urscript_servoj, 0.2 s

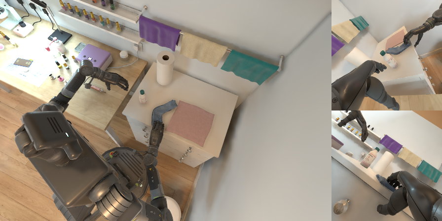R joints 9 39 -58 108 -81 -26 111, 404 -46 306, 65 41 -64, 54 34 77, 66, tips 15 7 125, 21 88 125, 4 88 125, -13 88 122, -28 90 109. L joints 7 38 13 120 73 -86 -31, 390 279 431, 11 -14 -98, -63 75 -18, 96, tips 15 12 123, 21 -106 124, 4 -106 125, -13 -107 122, -28 -104 102. Torso joints 296. Base. Camera 148 -302 1397, 33 25 -91, 69 -73 5
servoj([0.1640, 0.6802, -1.0205, 1.8848, -1.4218, -0.4616, 1.9381]) # right
rq_move(80) # right
set_thumb([0.015, 0.007, 0.125]) # right
set_index([0.021, 0.088, 0.125]) # right
set_middle([0.004, 0.088, 0.125]) # right
set_ring([-0.013, 0.088, 0.122]) # right
set_little([-0.028, 0.090, 0.109]) # right
servoj([0.1252, 0.6669, 0.2230, 2.0946, 1.2756, -1.5024, -0.5329]) # left
rq_move(0) # left
set_thumb([0.015, 0.012, 0.123]) # left
set_index([0.021, -0.106, 0.124]) # left
set_middle([0.004, -0.106, 0.125]) # left
set_ring([-0.013, -0.107, 0.122]) # left
set_little([-0.028, -0.104, 0.102]) # left
set_torso([0.296])
set_base([0.000, 0.000, 0.0000])

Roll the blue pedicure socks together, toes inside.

servoj([0.1593, 0.6756, -1.0253, 1.8656, -1.5025, -0.4726, 2.0124]) # right
rq_move(88) # right
set_thumb([0.015, 0.008, 0.125]) # right
set_index([0.021, 0.086, 0.125]) # right
set_middle([0.004, 0.086, 0.125]) # right
set_ring([-0.013, 0.084, 0.122]) # right
set_little([-0.028, 0.087, 0.109]) # right
set_base([0.000, 0.000, 0.0001])
